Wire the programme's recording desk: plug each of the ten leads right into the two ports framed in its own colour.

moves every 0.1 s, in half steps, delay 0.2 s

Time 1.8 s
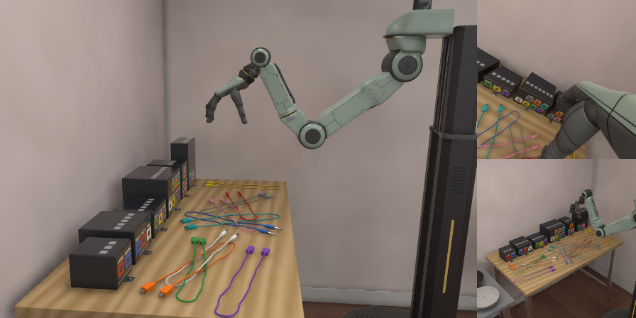C511 R487539636500600500403500524115t519487648i527625649m505626650r484626645e567552633

hold
Rm500498500
Ri497500500m500477498r500488501
Ri495500500m501448482r500451492
Ri493500499m502436455r502430465
Rm502454450r503441438
Rm502480465r504473445
Rm501496486
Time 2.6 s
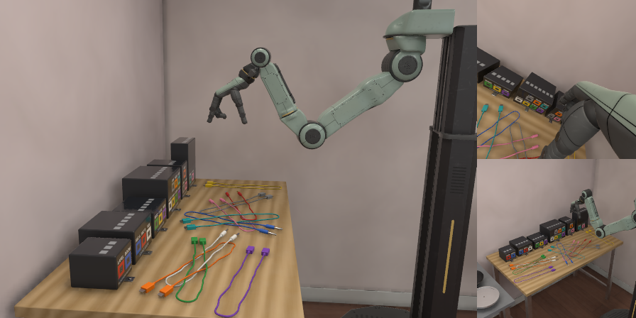C511 R487539636500600500403500524087t519487648i521622649m506562618r484562624e567552633

Rm500498492r500500491
Rm500500494
B500500503
B500500509
B500500519
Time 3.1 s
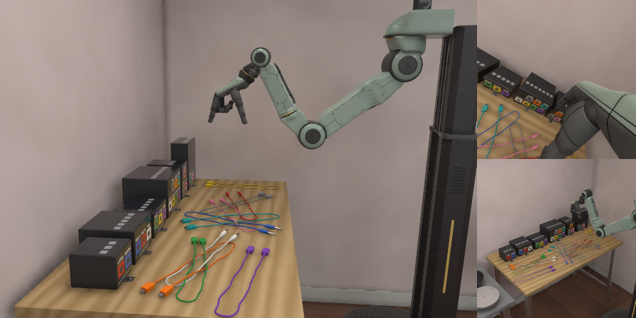C511 R487539636500600500403500524081t520487647i520621650m508553590r487549580e567552632

B500500529
R500500497 B500500537
R501500496 B500500544
R500500497 B500500550
B500500555
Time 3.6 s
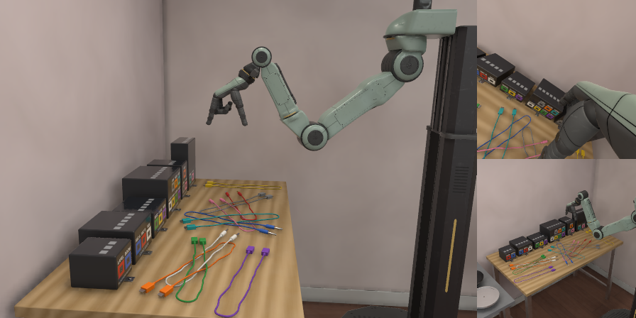C511 R487539618500600500401500514081t520487647i520621650m508553590r487549580e567552624

B500500559
R501500499 B500500562
B500500564
B500500564
B500500562
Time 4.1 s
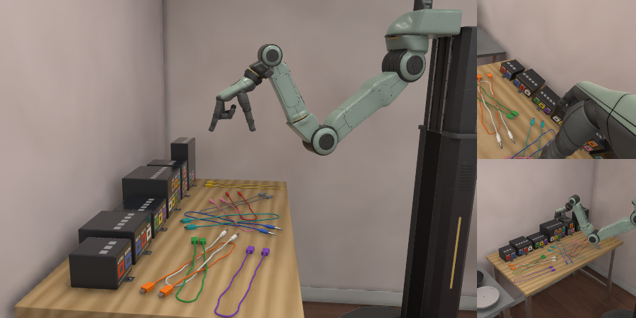C511 R494539578500600500400500492081t520487647i520621650m508553590r487549580e570552603

B500500558
B500500554
B500500549
B500500543
B500500535
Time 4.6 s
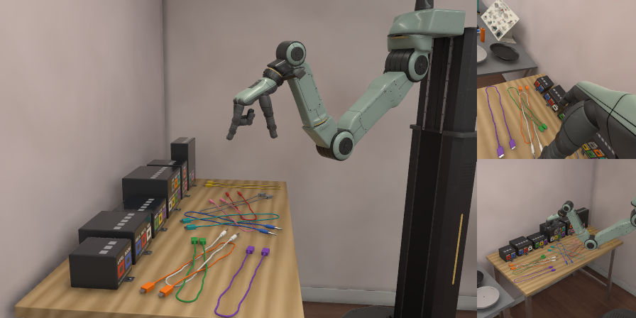C511 R511539537500600500405500468081t520487647i520621650m508553590r487549580e580552578

R499498501 B500500527
B500500518
R499500504 B500500508
B504500501
B512500499
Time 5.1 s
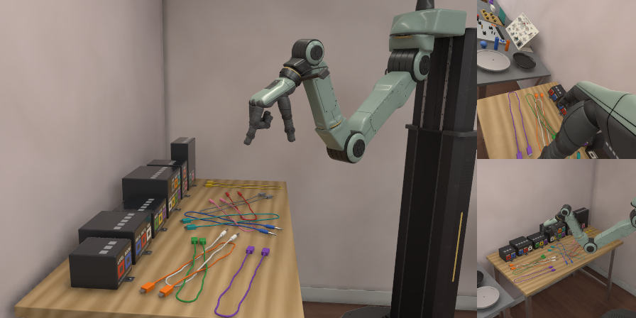C511 R520539524500600500409500459081t520487647i520621650m508553590r487549580e584552570

B523500499
B533500500
B542500500
B549500500
R497500500 B553500499
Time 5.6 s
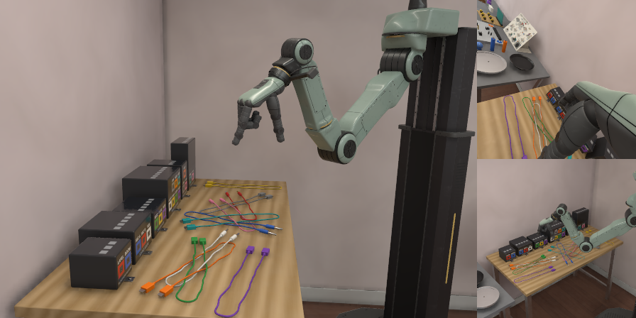C511 R509539520500600500409500460081t520487647i520621650m508553590r487549580e576552567

B556500499
B557500500
B555500500
B551500500
B546500499
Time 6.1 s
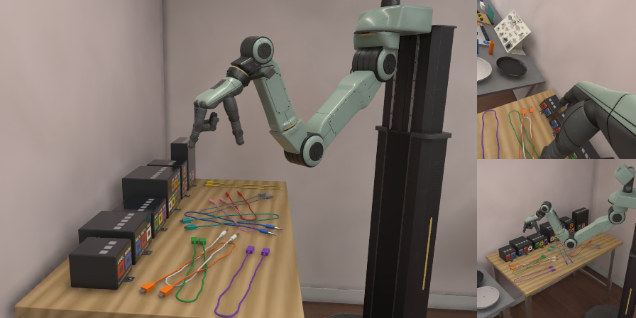C511 R480539507500600500409500460081t520487647i520621650m508553590r487549580e549552555

B539500500
B530500500
B519500500
B509500499
B502500493
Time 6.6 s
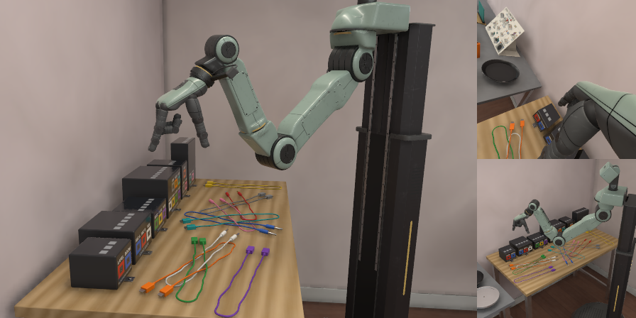C511 R459540498500600500408500460081t520487647i520621650m508553590r487549580e525552545

B499500481
R500500503 B499500470
B500500469
B500500480
hold
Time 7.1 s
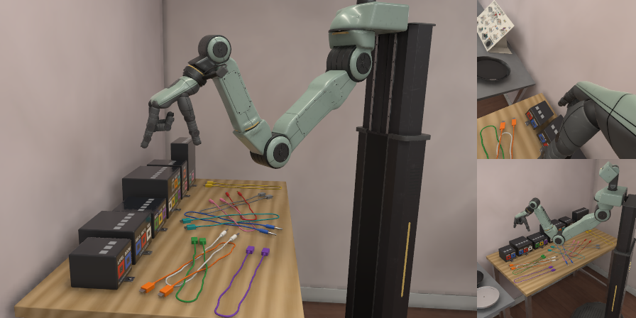C511 R452539510500600500406500467081t520487647i520621650m508553590r487549580e521552551

R504498496
hold
hold
hold
hold
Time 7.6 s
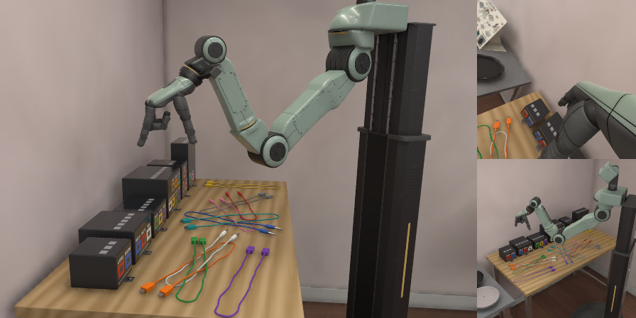C511 R452539511500600500405500468081t520487647i520621650m508553590r487549580e520552552

hold
hold
hold
hold
R504514507504502501500t500503501i500497500
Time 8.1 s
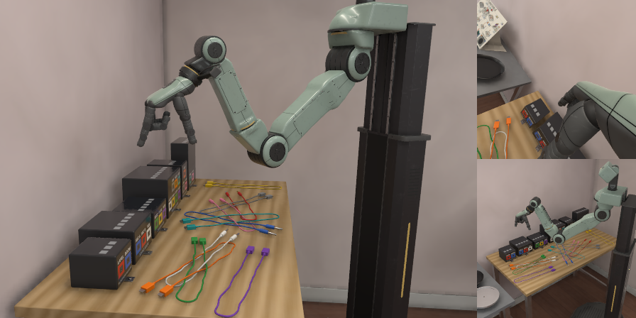C511 R452539511500600500405500468081t520487647i520621650m508553590r487549580e520552552

R511530514511502503500t500507501i500494500
R517546520517504506500t500510501i500492500
R518558524521506507500t500510500i500494499
R521566530524506507500t500510500i500493499
R521566532527506507500t500510500i500492500
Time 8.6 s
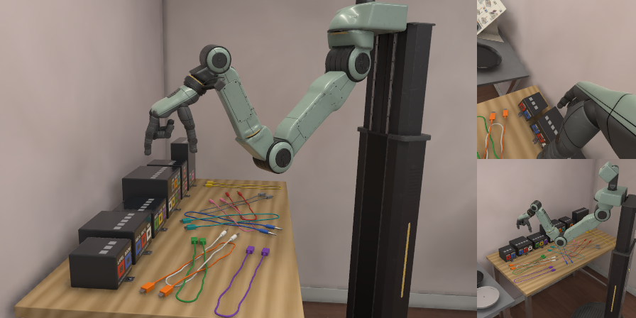C511 R454549516496599512404500471066t520497649i520611650m508553590r487549580e528559553

R518560527523504506500t500510500i500490496
R516548521518504504500t500510496i500489490
R513534516514504503500t500511489i501490485
R507524510508502503500t501510484i502491485
R503514506504500501500t501507486i502492490
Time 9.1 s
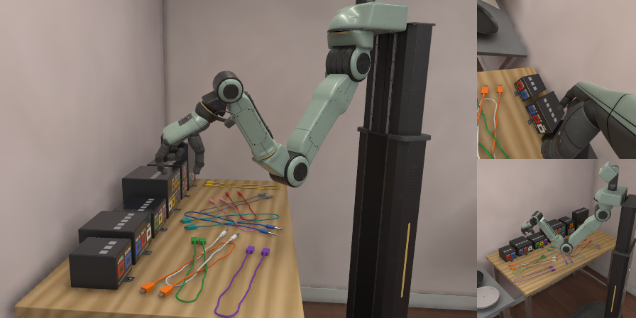C511 R459563524492595530403500475040t520514645i520594640m508553590r487549580e539569555

Rt502507490i502491496
Rt501508495i500497499
Rt501510498i500496500
Rt499501501i500496499
Rt500509499i502486495m500500497r500500497
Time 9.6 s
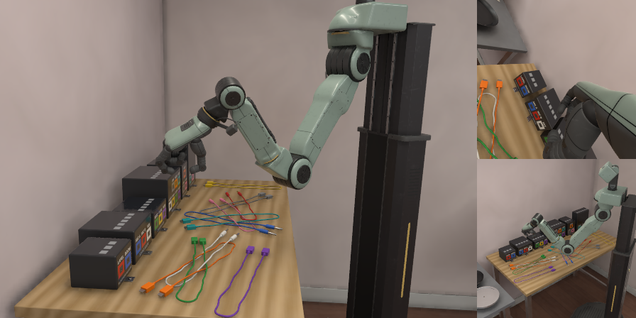C511 R459565525492594532403500475024t522526629i522584631m508553590r487549580e540570556

Rt500492502i500503502
Rt501487509i497515513
Rt500476517i495533521m500500501r500500501
Rt500472517i497535516m500500502
Rt499474509i500527505m500500503r500500502
